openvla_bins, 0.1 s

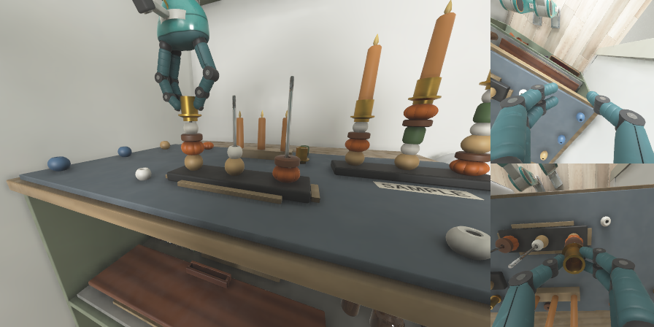R -100 -112 297, 1 97 26, -94 -8 34, 20, tips 0 -18 145, 12 19 146, -12 19 146. L -361 -107 172, 0 96 27, -99 5 -16, 42, tips 0 30 146, 12 -29 146, -12 -29 147. Base. Head -4 16. Camera 130, 0 -96 -27

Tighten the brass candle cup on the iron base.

128 128 128 128 130 129 9 128 130 126 128 126 127 128 126 127 128 128 128 128 128 128 87 128 128 128 128 128 128 128 128 128 128 128 128 128 128
